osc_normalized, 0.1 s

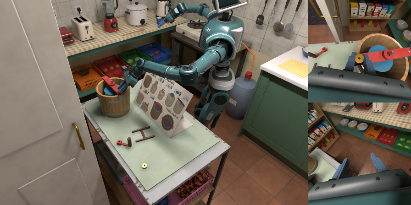R 485 -272 1202, 77 0 -64, 0 -100 0, 65. L 591 437 1058, 62 33 -71, 47 -88 0, 24. Base. Camera 171 1417 1835, 16 -75 -64, -98 -21 0

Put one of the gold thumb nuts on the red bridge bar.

[0.000, 0.000, 0.000, 0.000, 0.000, 0.000, -0.19, -0.001, -0.001, 0.000, -0.001, -0.002, -0.091, 1.00, 0.000, 0.000, 0.000]
